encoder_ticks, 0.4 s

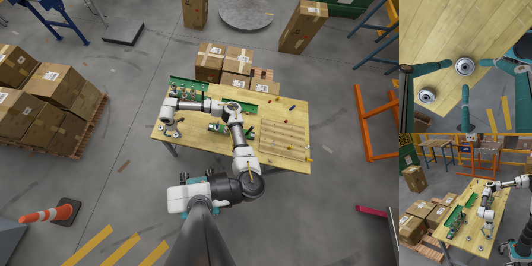R joints 78 9 -89 87 -103 89 91, 446 121 45, 0 0 -100, -97 22 0, 62, tips 0 -37 199, 32 19 199, -32 19 199. Torso joints 407. Base. Camera 44 -10 1046, 36 -5 -93, -13 -99 0
2938,2154,1039,3038,880,3056,3079,62,0,-37,199,32,19,199,-32,19,199,407,0,0,2048

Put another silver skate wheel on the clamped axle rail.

2917,2151,1024,3024,860,3034,3072,62,0,-37,199,33,19,199,-33,19,199,407,0,0,2048
